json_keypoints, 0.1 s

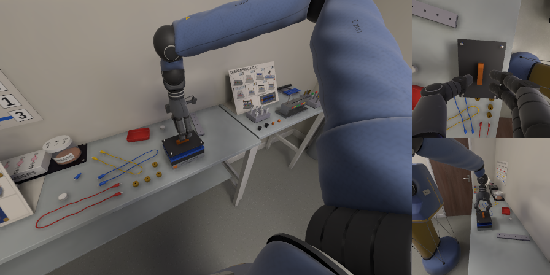R 661 -143 152, -1 0 -100, -99 -11 0, 34, tips 0 -29 177, 15 27 178, -15 27 178. Base. Camera 133 -39 591, 69 -29 -66, -39 -92 0
{"arm": {"points": [662.1, -143.1, 272.4, 688.3, -139.6, 152.3, 634.7, -145.7, 152.5], "thumb": [0.0, -29.2, 176.8], "index": [15.2, 27.1, 177.9], "middle": [-15.2, 27.4, 178.1]}, "base": [0.0, 0.0, 0.000]}

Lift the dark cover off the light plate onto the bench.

{"arm": {"points": [664.5, -146.6, 272.0, 691.2, -143.9, 152.0, 637.6, -150.0, 152.0], "thumb": [0.0, -29.3, 176.8], "index": [15.2, 27.2, 177.9], "middle": [-15.2, 26.6, 177.9]}, "base": [0.1, -0.1, -0.001]}
